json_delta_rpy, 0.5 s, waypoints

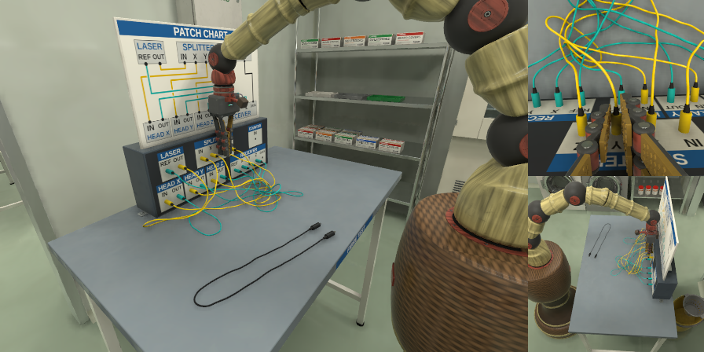R 747 -128 143, 6 -2 -100, 25 97 -1, 11. Base. Camera 294 605 418, 36 -84 -40, -92 -39 -2

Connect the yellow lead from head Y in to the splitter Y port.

{"arm": {"position": {"x": -0.3, "y": -0.3, "z": 0.0}, "rotation": {"roll": -0.1, "pitch": -0.4, "yaw": -0.1}, "grip": 0.19}}
